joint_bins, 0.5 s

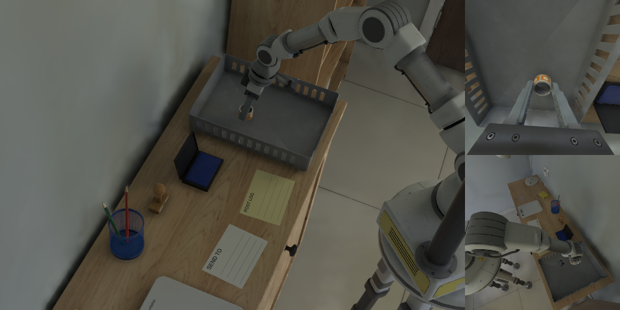R joints -17 62 12 78 -12 32 -14, 578 266 846, 12 12 -98, -71 71 0, 38. Torso joints 362. Camera -642 965 2391, 55 -30 -78, -39 -92 9

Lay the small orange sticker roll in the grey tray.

127 136 127 124 127 124 128 113 128
